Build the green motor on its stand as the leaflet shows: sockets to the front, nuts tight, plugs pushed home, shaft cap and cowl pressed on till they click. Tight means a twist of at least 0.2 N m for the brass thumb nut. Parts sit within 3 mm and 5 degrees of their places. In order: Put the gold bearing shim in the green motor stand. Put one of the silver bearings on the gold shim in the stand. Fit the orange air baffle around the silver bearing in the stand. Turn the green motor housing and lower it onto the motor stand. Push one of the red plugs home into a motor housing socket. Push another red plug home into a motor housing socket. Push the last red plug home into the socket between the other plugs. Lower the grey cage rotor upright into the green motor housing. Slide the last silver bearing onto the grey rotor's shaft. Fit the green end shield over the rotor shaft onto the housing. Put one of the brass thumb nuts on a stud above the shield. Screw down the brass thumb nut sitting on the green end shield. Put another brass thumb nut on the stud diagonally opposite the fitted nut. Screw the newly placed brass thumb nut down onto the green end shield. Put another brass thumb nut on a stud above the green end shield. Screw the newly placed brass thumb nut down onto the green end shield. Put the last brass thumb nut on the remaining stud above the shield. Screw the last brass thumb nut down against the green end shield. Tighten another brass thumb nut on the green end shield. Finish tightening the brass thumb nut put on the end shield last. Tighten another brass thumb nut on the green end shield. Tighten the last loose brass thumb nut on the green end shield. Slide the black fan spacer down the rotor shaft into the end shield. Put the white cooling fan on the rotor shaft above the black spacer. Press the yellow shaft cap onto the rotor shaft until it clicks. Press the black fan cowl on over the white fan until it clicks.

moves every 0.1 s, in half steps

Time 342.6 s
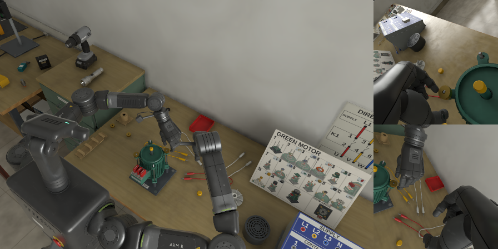C549 R519720406500600500500500600020t515522624i515571625m507544574r490540566l479539560e533698310 L490758442500600501436500577020t515477625i515428626m506457574r490460566l479461560e401716467

L446498489
L446500489e454496519
L449500506i502511499e458496516
L462500525i502513499
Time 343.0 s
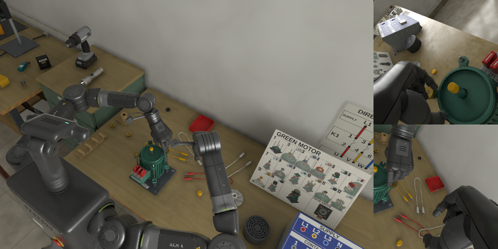C549 R518720406500600500500500600020t515522624i515571625m507544574r490540566l479539560e533698310 L480758441501600501436500577022t513478624i515426626m506457574r490460566l479461560e392716471

L497500525i501511498
L532502517
L550500512i500504499
L550498510i499498501
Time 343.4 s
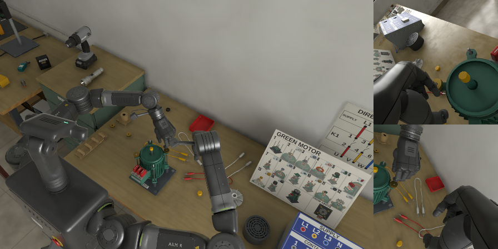C549 R518720407500600500500500600020t515522624i515571625m507544574r490540566l479539560e533698310 L486758445500600500436500577015t515478625i517440623m506457574r490460566l479461560e396716469

L543500493i498492503
L529498476i498491502
L494496475
L459496484i500497500e464492517
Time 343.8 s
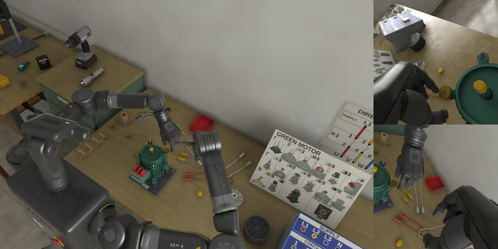C549 R519720406499600500500500600020t515522624i515571625m507544574r490540566l479539560e533698310 L490758441500600500436500577019t515477625i515429625m506457574r490460566l479461560e401717467

L444498488i500499500
L444498488
L451500506i502511499
L464500526i502513499
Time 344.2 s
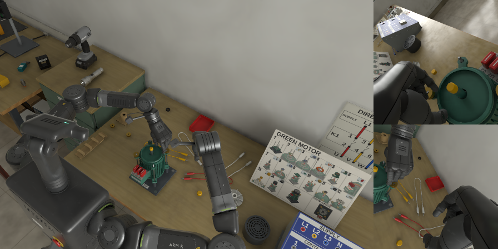C549 R518720406500600500500500600020t515522624i515571625m507544574r490540566l479539560e533698310 L480758441501600501436500577020t515477624i515427626m506457574r490460566l479461560e391716471

L501500527
L535500516i500503500
L550500512
L550498510i499496501
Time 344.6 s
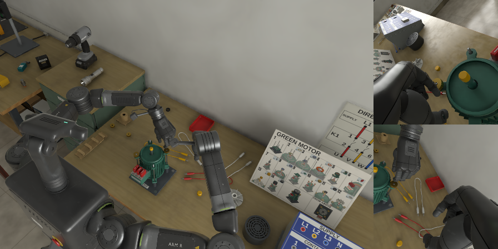C549 R518720406500600500500500600020t515522624i515571625m507544574r490540566l479539560e533698310 L486758446500600500436500577015t515477625i516439624m506457574r490460566l479461560e396717469

L544500491i498490502e542494480
L530498472i499490501
L504496462i500496500
L480498462i500499500
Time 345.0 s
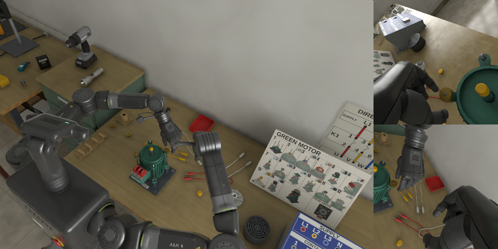C549 R519720406500600500500500600020t515522624i515571625m507544574r490540566l479539560e533698310 L491759440500600500436500577020t515477625i515428626m506457574r490460566l479461560e402716466

L478496477i500501500
hold
L498498499
hold
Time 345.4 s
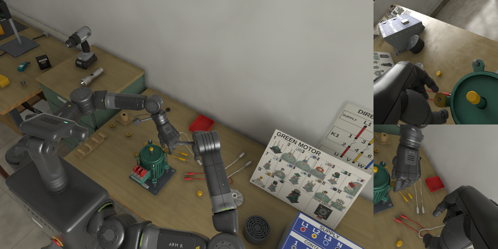C549 R518720406500600500500500600020t515522624i515571625m507544574r490540566l479539560e533698310 L489758438500600500436500577020t515477625i515428626m506457574r490460566l479461560e400716467

hold
hold
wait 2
L497498501
hold
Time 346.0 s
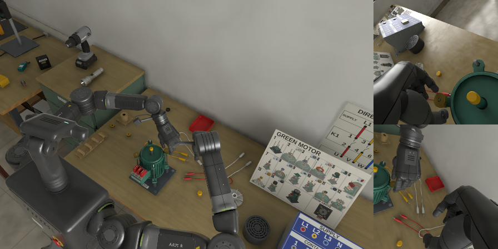C549 R518720406500600500500500600020t515522624i515571625m507544574r490540566l479539560e533698310 L489758438500600500436500577020t515477625i515428626m506457574r490460566l479461560e400716467

hold
hold
L496472498t500502500i500499500
L494446504500498500500
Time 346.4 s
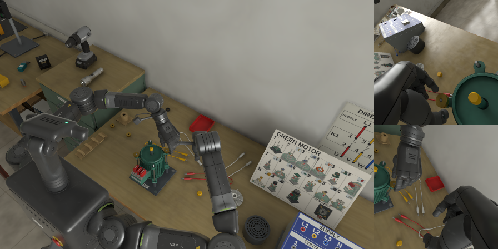C549 R519720406500600500500500600020t515522624i515571625m507544574r490540566l479539560e533698310 L489755438500600500436500577021t515478625i515428626m506457574r490460566l479461560e400715467

L480436520500492500500e481462507
L460446539500486500500e459468517
L442474559500480500500e434484525
L433500571498478499500e420502527
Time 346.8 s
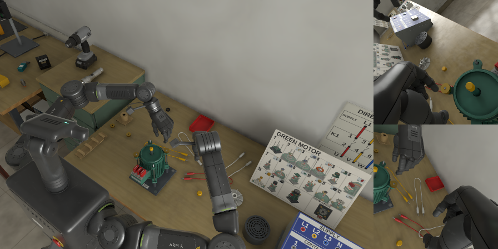C549 R518720406500600500500500600020t515522624i515571625m507544574r490540566l479539560e533698310 L481747447500600500428500569022t515479625i515427626m506457574r490460566l479461560e391709470

L429520575500478500500e414510525
L429526575500476500500
L431528574500476500500
L432530572500478500500
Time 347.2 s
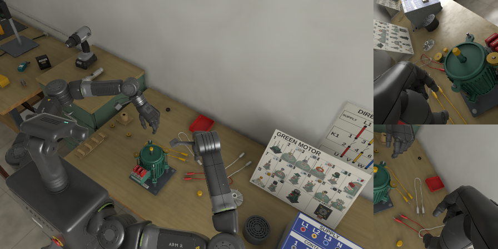C549 R518720406500600500500500600020t515522624i515571625m507544574r490540566l479539560e533698310 L467753463501600500417500556022t515479625i515427626m506457574r490460566l479461560e373712475

L430532572500478500500e425514506
L429532573500476500500
L429532573500476500500
L432536572499478502500
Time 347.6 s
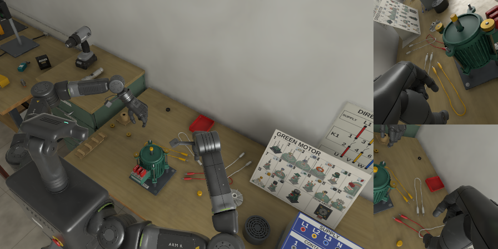C549 R518720406500600500500500600020t515522624i515571625m507544574r490540566l479539560e533698310 L452760478500600500409500541022t515479625i515427626m506457574r490460566l479461560e358716475

L436544570499478502500
L440554565500476500500e447518491
L446564557502476501500e454518490
L452574548502478501500e462522492
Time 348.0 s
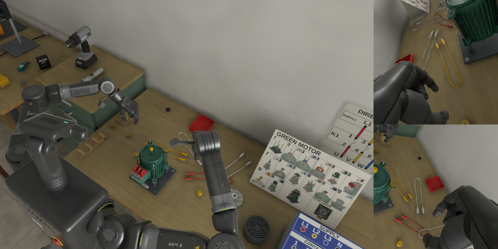C549 R518720406500600500500500600020t515522624i515571625m507544574r490540566l479539560e533698310 L441772491500600500403500525022t515479625i515427626m506457574r490460566l479461560e347720473

L464586536500478500500
L473588525500478500500
L484576515500482500500
L490562507501486498500
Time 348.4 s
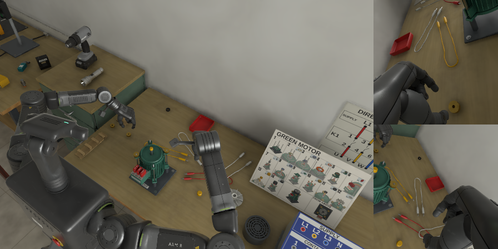C549 R518720407500600500500500600020t515522624i515571625m507544574r490540566l479539560e533698310 L436790496500600499401500512022t515479625i515427626m506457574r490460566l479461560e343727472

L497534501503492499500
hold
hold
hold
hold
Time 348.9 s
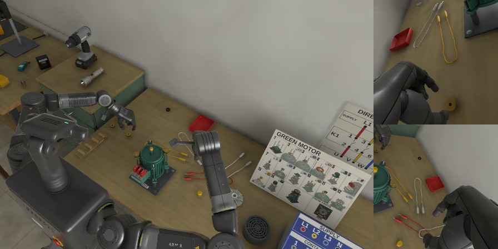C549 R518720406500600500500500600020t515522624i515571625m507544574r490540566l479539560e533698310 L436793496500600500400500509022t515479625i515427626m506457574r490460566l479461560e342729472

hold
hold
L501498498
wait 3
L496522498
